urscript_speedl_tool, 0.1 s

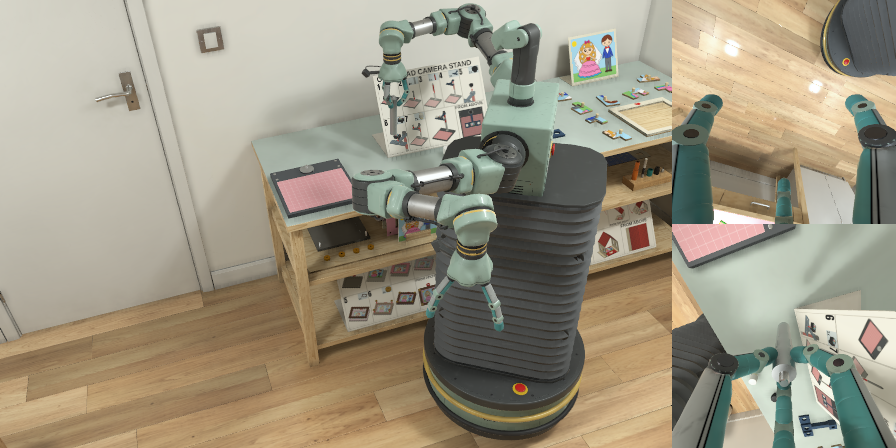R 127 977 2013, 0 100 0, 50 0 87, 18, tips 0 -17 145, 15 8 146, -15 9 146. L 213 966 993, 0 100 1, 33 -1 94, 142, tips 0 82 147, 71 -41 147, -71 -41 147. Base. Camera 1216, -4 59 80, 100 7 0

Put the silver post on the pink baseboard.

speedl(in_tool([-0.013, 0.027, 0.000, 0.03, 0.01, 0.00]), a=5) # right
rq_move(248) # right
set_thumb([0.000, 0.000, 0.000]) # right
set_index([-0.002, 0.011, 0.004]) # right
set_middle([0.000, 0.000, 0.000]) # right
speedl(in_tool([-0.018, 0.025, -0.017, 0.03, 0.02, 0.00]), a=5) # left
rq_move(0) # left
set_thumb([0.000, 0.000, 0.000]) # left
set_index([0.000, 0.000, 0.000]) # left
set_middle([0.000, 0.000, 0.000]) # left
set_base([0.052, 0.029, 0.16])
